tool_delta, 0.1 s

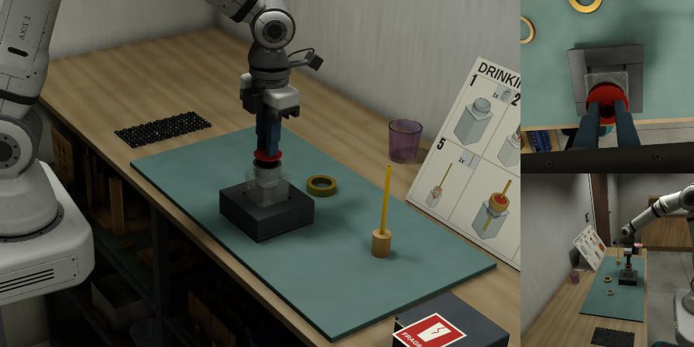R 24 693 1345, 0 100 0, 58 0 -82, 16. Camera 853, 1 49 87, 100 -2 0

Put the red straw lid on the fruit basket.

R500500502500500500493
